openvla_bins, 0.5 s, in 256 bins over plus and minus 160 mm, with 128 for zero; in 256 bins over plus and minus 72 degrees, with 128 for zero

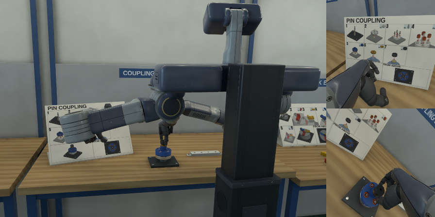R 1 163 1368, -4 97 22, -31 -23 92, 15, tips 9 26 123, 15 67 125, 6 45 63, -10 44 56, -22 42 51. L -312 161 1346, 29 74 61, 83 13 -54, 27, tips 16 -18 106, 16 -76 108, 6 -43 74, -10 -40 66, -22 -39 60. Base. Camera 548, 3 -98 -20

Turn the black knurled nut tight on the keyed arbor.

128 128 127 128 133 129 1 131 131 126 128 125 127 128 128 128 128 128 128 128 128 128 128 128 128 128 128 128 71 128 128 128 128 128 128 128 128 128 128 128 128 128 128 128 128 128 128
